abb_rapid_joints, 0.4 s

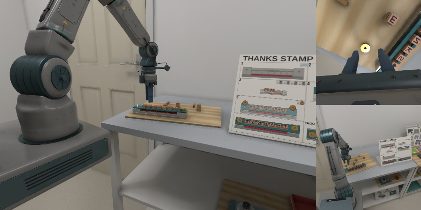R joints -22 29 -25 115 19 40 21, 510 11 61, 0 0 -100, -58 -81 0, 42. Torso joints 482. Base. Camera -148 -553 276, 76 59 -27, 61 -79 0
MoveAbsJ [-21.9,28.7,-25.3,115.2,18.8,40.0,20.5], vmax, fine, tool0;
g_MoveTo 41.9;
Set_torso [482.3];
Set_base [0.0,0.0,0.0];

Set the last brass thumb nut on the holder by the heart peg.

MoveAbsJ [-21.6,28.7,-24.4,115.4,19.2,39.4,19.3], vmax, fine, tool0;
